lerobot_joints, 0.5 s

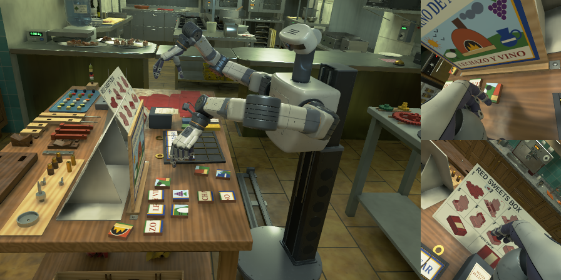R joints 97 62 -59 104 -102 97 -142, 534 -324 279, 0 0 -100, 100 0 0, 96, tips 15 -12 123, 21 106 124, 4 106 125, -13 107 122, -28 104 102. L joints 110 28 -111 111 71 -86 114, 535 102 68, -4 -3 -100, -87 -49 5, 40, tips 15 -9 125, 15 -85 126, 7 -44 74, -10 -40 66, -22 -39 59. Torso joints 603. Base. Camera 718 1161 667, -24 -87 -43, -97 23 6
{"right_j1.pos": 97.4, "right_j2.pos": 62.1, "right_j3.pos": -59.0, "right_j4.pos": 104.2, "right_j5.pos": -102.0, "right_j6.pos": 97.3, "right_j7.pos": -142.4, "right_grip.pos": 100, "right_thumb_x.pos": 14.9, "right_thumb_y.pos": -12.0, "right_thumb_z.pos": 123.1, "right_index_x.pos": 21.1, "right_index_y.pos": 105.6, "right_index_z.pos": 124.2, "right_middle_x.pos": 3.9, "right_middle_y.pos": 106.3, "right_middle_z.pos": 125.3, "right_ring_x.pos": -12.5, "right_ring_y.pos": 106.7, "right_ring_z.pos": 121.6, "right_little_x.pos": -28.1, "right_little_y.pos": 104.4, "right_little_z.pos": 102.2, "left_j1.pos": 110.5, "left_j2.pos": 27.9, "left_j3.pos": -111.1, "left_j4.pos": 111.3, "left_j5.pos": 70.6, "left_j6.pos": -85.5, "left_j7.pos": 113.8, "left_grip.pos": 42, "left_thumb_x.pos": 14.8, "left_thumb_y.pos": -8.9, "left_thumb_z.pos": 124.5, "left_index_x.pos": 15.0, "left_index_y.pos": -85.0, "left_index_z.pos": 125.7, "left_middle_x.pos": 6.6, "left_middle_y.pos": -43.5, "left_middle_z.pos": 74.1, "left_ring_x.pos": -9.8, "left_ring_y.pos": -40.4, "left_ring_z.pos": 66.0, "left_little_x.pos": -21.6, "left_little_y.pos": -38.7, "left_little_z.pos": 59.1, "t1.pos": 602.9, "forward.pos": 0.0, "left.pos": 0.0, "turn_left.pos": 0.0}

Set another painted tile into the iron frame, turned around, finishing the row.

{"right_j1.pos": 97.4, "right_j2.pos": 62.0, "right_j3.pos": -59.0, "right_j4.pos": 104.1, "right_j5.pos": -102.0, "right_j6.pos": 97.4, "right_j7.pos": -142.4, "right_grip.pos": 100, "right_thumb_x.pos": 14.9, "right_thumb_y.pos": -12.0, "right_thumb_z.pos": 123.1, "right_index_x.pos": 21.1, "right_index_y.pos": 105.6, "right_index_z.pos": 124.3, "right_middle_x.pos": 3.9, "right_middle_y.pos": 106.3, "right_middle_z.pos": 125.3, "right_ring_x.pos": -12.6, "right_ring_y.pos": 106.7, "right_ring_z.pos": 121.6, "right_little_x.pos": -28.1, "right_little_y.pos": 104.3, "right_little_z.pos": 102.2, "left_j1.pos": 109.8, "left_j2.pos": 30.5, "left_j3.pos": -114.1, "left_j4.pos": 103.1, "left_j5.pos": 77.7, "left_j6.pos": -98.2, "left_j7.pos": 132.9, "left_grip.pos": 42, "left_thumb_x.pos": 14.8, "left_thumb_y.pos": -9.1, "left_thumb_z.pos": 124.5, "left_index_x.pos": 15.0, "left_index_y.pos": -85.8, "left_index_z.pos": 125.6, "left_middle_x.pos": 6.6, "left_middle_y.pos": -43.5, "left_middle_z.pos": 74.2, "left_ring_x.pos": -9.9, "left_ring_y.pos": -40.4, "left_ring_z.pos": 65.2, "left_little_x.pos": -21.3, "left_little_y.pos": -38.8, "left_little_z.pos": 58.7, "t1.pos": 602.6, "forward.pos": 0.0, "left.pos": 0.2, "turn_left.pos": 0.0}
